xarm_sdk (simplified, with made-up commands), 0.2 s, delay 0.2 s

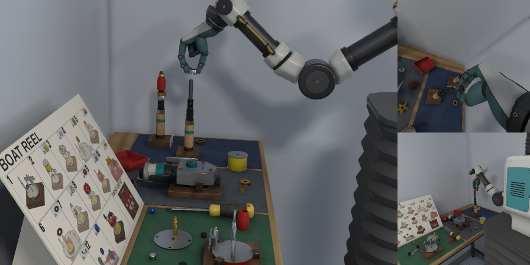R 620 -253 1070, 0 0 -100, 97 -25 0, 18, tips 15 29 124, 23 63 125, 6 62 126, -10 43 56, -22 42 51. Base. Camera 368 1145 1334, 15 -94 -31, -98 -17 4
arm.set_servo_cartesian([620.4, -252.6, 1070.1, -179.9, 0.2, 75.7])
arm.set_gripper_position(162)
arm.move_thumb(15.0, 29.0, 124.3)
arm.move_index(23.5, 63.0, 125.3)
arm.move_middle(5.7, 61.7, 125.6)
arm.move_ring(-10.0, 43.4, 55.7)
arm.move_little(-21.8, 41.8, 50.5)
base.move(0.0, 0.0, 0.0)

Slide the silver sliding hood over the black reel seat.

arm.set_servo_cartesian([622.3, -249.3, 1069.0, -180.1, 0.0, 76.1])
arm.set_gripper_position(31)
arm.move_thumb(14.0, 39.0, 121.3)
arm.move_index(22.7, 58.2, 124.0)
arm.move_middle(5.6, 55.9, 123.5)
arm.move_ring(-10.1, 43.7, 55.6)
arm.move_little(-21.4, 41.8, 50.5)
